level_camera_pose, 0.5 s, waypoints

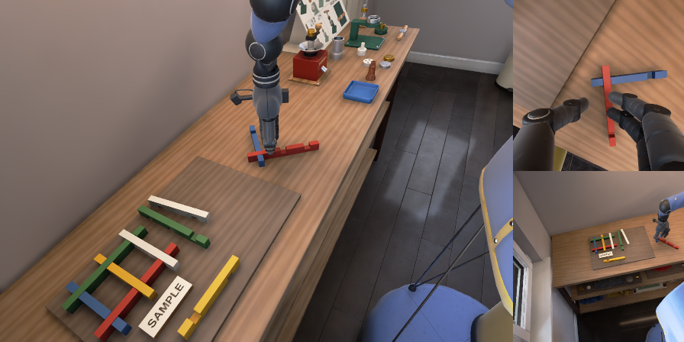R -12 508 612, -2 100 4, 1 -4 100, 31, tips 0 -27 176, 15 26 178, -15 26 178. Camera 590, -7 71 70, 100 9 0
R497627403498600504501496600031t500500500i500500500m500500500

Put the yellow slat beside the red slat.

R486627371499600503566499575031t500499500
